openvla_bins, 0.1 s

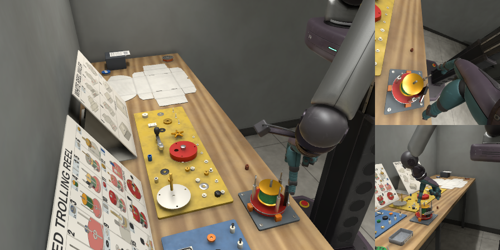R 253 117 718, 1 85 52, 26 -51 82, 96, tips 15 -11 123, 23 105 124, 5 102 126, -10 40 66, -21 39 60. Base. Camera 614, -3 -85 -53

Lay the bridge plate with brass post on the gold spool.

128 128 128 128 128 128 255 128 128 128 128 128 128 128 128 128 128 128 128 128 128 128 128 128 128
